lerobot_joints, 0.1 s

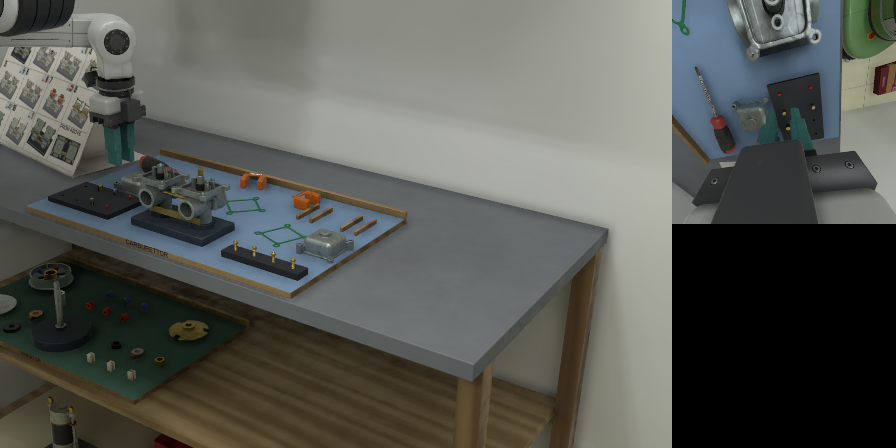R joints -87 76 103 118 -71 -85 60, 645 149 111, 0 0 -100, -100 6 0, 20. Torso joints 533. Base. Camera -581 -1080 705, 78 48 -39, 53 -85 2
{"j1.pos": -86.5, "j2.pos": 75.5, "j3.pos": 103.2, "j4.pos": 117.6, "j5.pos": -71.2, "j6.pos": -85.3, "j7.pos": 60.2, "grip.pos": 22, "t1.pos": 533.3, "forward.pos": 0.0, "left.pos": 0.0, "turn_left.pos": 0.0}

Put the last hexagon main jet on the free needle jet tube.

{"j1.pos": -90.2, "j2.pos": 73.4, "j3.pos": 103.3, "j4.pos": 111.9, "j5.pos": -69.8, "j6.pos": -84.3, "j7.pos": 49.5, "grip.pos": 22, "t1.pos": 533.8, "forward.pos": 0.0, "left.pos": -0.2, "turn_left.pos": 0.0}
